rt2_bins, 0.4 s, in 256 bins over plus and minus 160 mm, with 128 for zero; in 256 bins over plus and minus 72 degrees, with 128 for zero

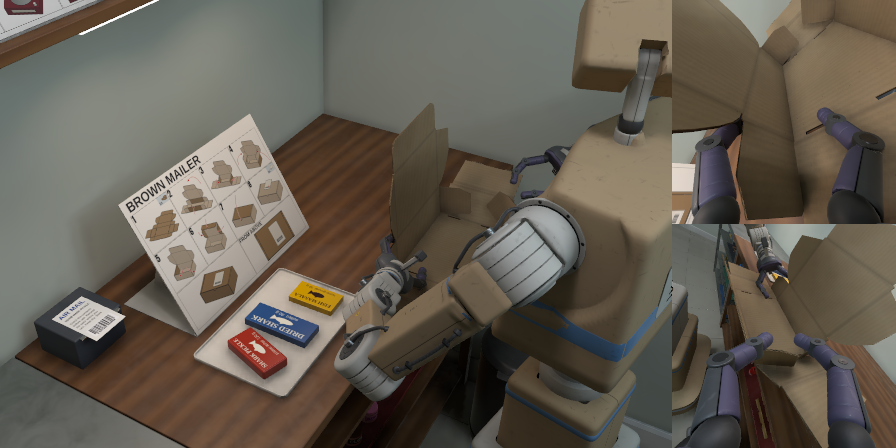R 328 -335 118, 37 89 -27, 85 -21 48, 24, tips 0 -21 146, 0 19 147. L 422 -40 43, 36 -89 -28, -78 -12 -62, 72, tips 0 47 146, 0 -41 147. Base. Camera -327 1030 1058, 54 -61 -58, -75 -67 0

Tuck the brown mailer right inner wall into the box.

0 108 113 83 140 144 103 206 128 128 128 128 128 128 128 128 128 128 128 128 97 128 128 128 128 128 128 128 128 128
